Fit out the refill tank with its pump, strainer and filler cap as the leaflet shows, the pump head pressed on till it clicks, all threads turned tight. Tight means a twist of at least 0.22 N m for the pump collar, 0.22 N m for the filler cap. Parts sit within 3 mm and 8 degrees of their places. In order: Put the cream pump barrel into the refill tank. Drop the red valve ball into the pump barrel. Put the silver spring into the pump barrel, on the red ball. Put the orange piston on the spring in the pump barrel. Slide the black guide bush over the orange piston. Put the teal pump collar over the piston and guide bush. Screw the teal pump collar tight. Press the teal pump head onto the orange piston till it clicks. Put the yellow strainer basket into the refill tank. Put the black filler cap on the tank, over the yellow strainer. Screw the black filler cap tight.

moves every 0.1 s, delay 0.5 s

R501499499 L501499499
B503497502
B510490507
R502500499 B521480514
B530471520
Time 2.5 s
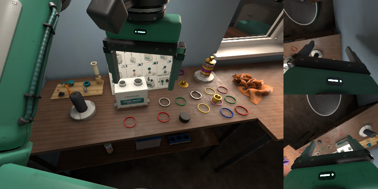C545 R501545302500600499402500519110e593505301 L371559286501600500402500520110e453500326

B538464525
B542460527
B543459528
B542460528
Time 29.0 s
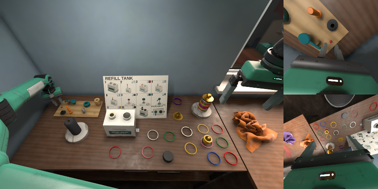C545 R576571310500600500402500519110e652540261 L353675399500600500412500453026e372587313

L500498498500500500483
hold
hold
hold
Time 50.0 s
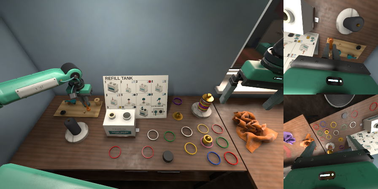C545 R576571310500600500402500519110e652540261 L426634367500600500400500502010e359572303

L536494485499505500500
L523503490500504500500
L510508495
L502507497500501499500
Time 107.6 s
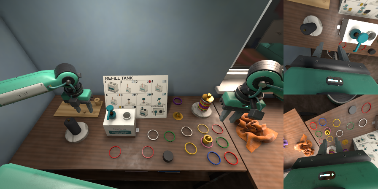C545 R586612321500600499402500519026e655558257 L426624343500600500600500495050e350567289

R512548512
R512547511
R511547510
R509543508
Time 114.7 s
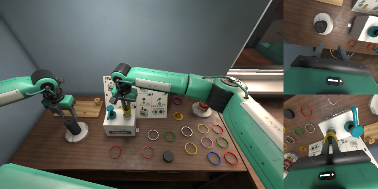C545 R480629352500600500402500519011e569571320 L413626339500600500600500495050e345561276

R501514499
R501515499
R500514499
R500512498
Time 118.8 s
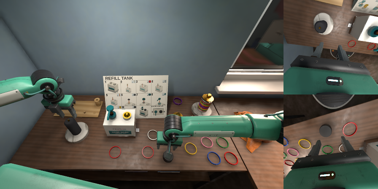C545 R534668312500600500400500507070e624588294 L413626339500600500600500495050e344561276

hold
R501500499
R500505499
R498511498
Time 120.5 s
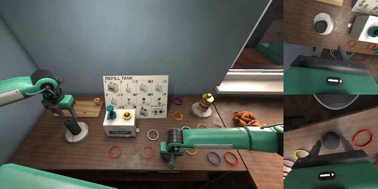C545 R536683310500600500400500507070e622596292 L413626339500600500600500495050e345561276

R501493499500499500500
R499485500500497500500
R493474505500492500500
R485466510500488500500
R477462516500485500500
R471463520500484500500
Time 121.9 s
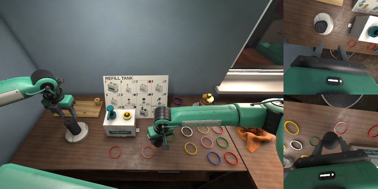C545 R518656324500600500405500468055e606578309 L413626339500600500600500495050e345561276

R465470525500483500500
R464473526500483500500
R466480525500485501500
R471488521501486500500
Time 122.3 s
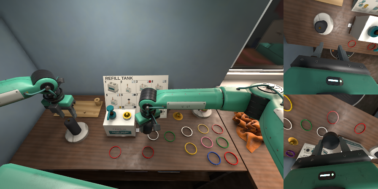C545 R503641334500600500417500445055e592570316 L413626339500600500600500495050e345561276

R481498513501490500500
R491505506501494501500
R499506501
R501502499
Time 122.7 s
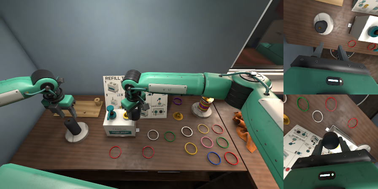C545 R487629346500600499433499426055e575564320 L413626339500600500600500495050e345561276

hold
hold
hold
hold
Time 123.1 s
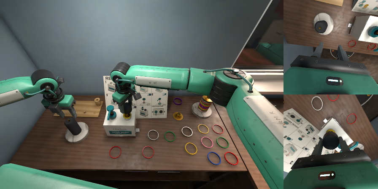C545 R480629352500600500443500418055e569564320 L413626339500600500600500495050e345561276

R501504499
R501510499
R500517499
R500522499
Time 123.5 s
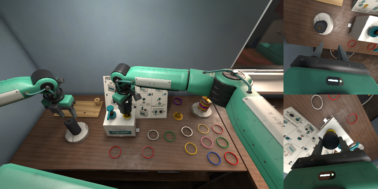C545 R480629352499600500443500418055e568564320 L413626339500600500600500495050e345561276

R501520499
R501515499
R501510498
R501507498500502500500
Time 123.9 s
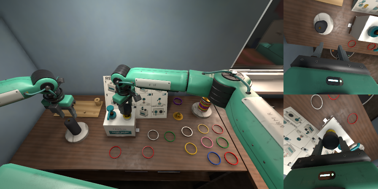C545 R480632352499600500443500418055e568567320 L413626339500600500600500495050e345561276

R501503499500513500500
R501502498500527500500
R501501499500540500500
R501501499500550500500
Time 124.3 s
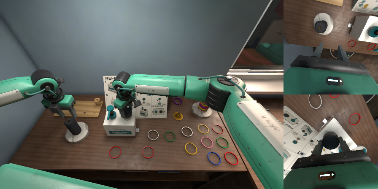C545 R480641352499600500443500418055e567571320 L413626339500600500600500495050e345561276

R501501499500554500500
R501501499500555500500e499510498
R502501499500555500500
R502501499500555500500
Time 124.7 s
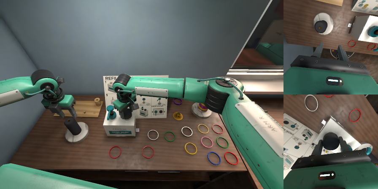C545 R480642352499600500428500431055e567572320 L413626339500600500600500495050e345561276

R502501499500554500500
R502501499500554500500
R503502499500555501500
R503502499500555501500
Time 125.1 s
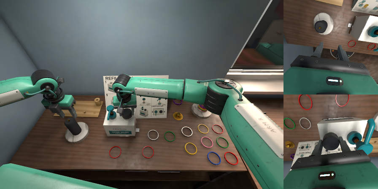C545 R479642352500600501401500511055e567575319 L413626339500600500600500495050e345561276

R503502499500555500500
R503502498499555500500
R504502498499555500500
R504502498500555500500
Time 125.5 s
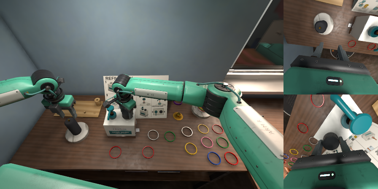C545 R479642352500600501439500579055e567577319 L413626339500600500600500495050e345561276

R504503497500555499500e497513497
R503503497500555500500
R503503496500555500500
R503503496499555500500
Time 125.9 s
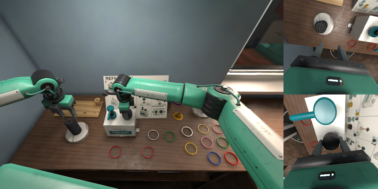C545 R479642352500600500516500599055e567580318 L414626339500600500600500495050e345561276

R503503496499554500500
R503503496499554499500
R502503496499555499500
R502503496500555500500
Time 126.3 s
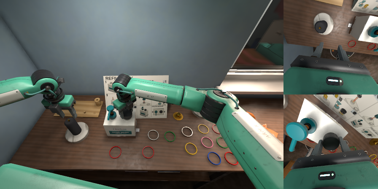C545 R479642352500600501583500555055e567584317 L414626339500600500600500495050e345561276

R502503496500555500500e495517494
R501503496499555500500
R501503496499554500500
R501503496499552500500
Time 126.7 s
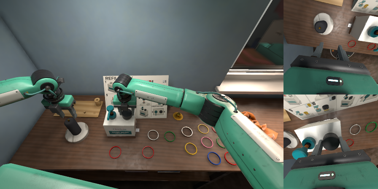C545 R480642352500600500597500478055e567588316 L413626339500600500600500495050e345561276

R501503496499542500500
R501502497500530500510
R501502497500516500500
hold
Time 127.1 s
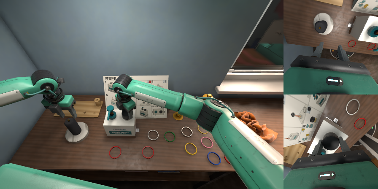C545 R480643352500600500550500413055e565595314 L413626339500600500600500495050e345561276

hold
R501499499499498501500
R501499499499487500500
R501499499500473500500
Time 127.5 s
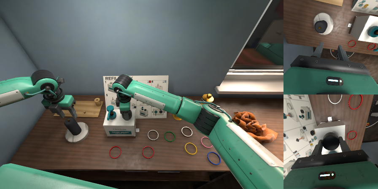C545 R480643352500600500497500400065e564598312 L413626339500600500600500495050e345561276

R500499499500459500500
R501499499500451500500
R501499499500447500500
R501498499500446500500
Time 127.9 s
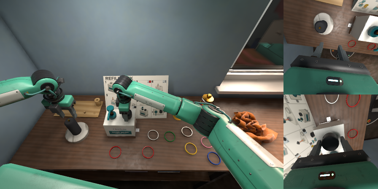C545 R480644352500600499499499400065e564598312 L413626339500600500600500495050e345561276

R501498499500446500500
R501499499500446500500
R501499499500446500500
R501498499499446500500e499493502
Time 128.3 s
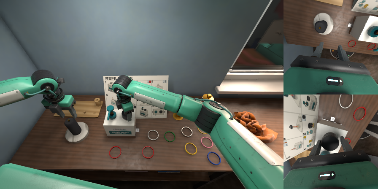C545 R480644352500600500559499419065e566592314 L413626339500600500600500495050e345561276

R500499498499446500500
R500499498500446501500
R501499499500446501500
R501499499500446500500
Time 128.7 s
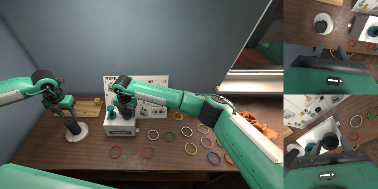C545 R480644352501600500599499488065e567587316 L413626339500600500600500495050e345561276

R501499499500446500500
R500499499500446500500
R501499499500446500500
R501498499500446500500
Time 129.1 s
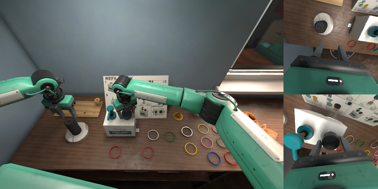C545 R480644352500600500577500564065e567583317 L413626339500600500600500495050e345561276

R501498499500446500500
R501499498500446500500
R501499498500446500500e497499501
R500499499500446500500
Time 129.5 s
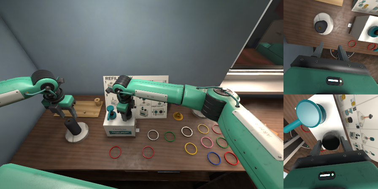C545 R480644352500600500506500600065e567579318 L413626339500600500600500495050e345561276

R500499499500446500500
R501499499500446500500
R501499498500446499500
R501499499500446499500
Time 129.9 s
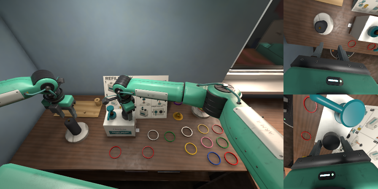C545 R480644352500600500439500579065e567577319 L413626339500600500600500495050e345561276

R501499499500446500500
R501499499500448500500
R501499499500459500500
R501499498500471500500
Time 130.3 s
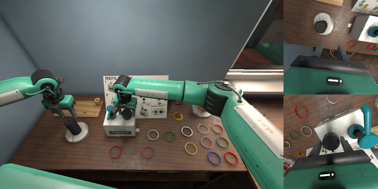C545 R480644352500600500400500500065e567574319 L413626339500600500600500495050e345561276

R501499499500485500500
hold
hold
R501499498500500500500
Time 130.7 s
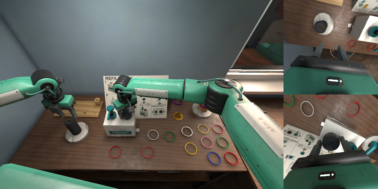C545 R480643352500600500429500430065e567572320 L413626339500600500600500495050e345561276

hold
R501498499
R500496500
R499495500500500500487
